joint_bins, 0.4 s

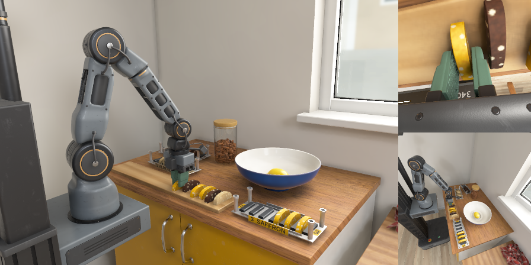R joints 17 7 140 0 34 -15, 334 -86 938, -1 0 -100, -4 -100 0, 19. Torso joints 518. Base. Camera -378 -805 1362, 73 64 -24, 65 -76 -3

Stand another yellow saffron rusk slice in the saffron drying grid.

128 129 128 128 127 128 31 128 128 128 128
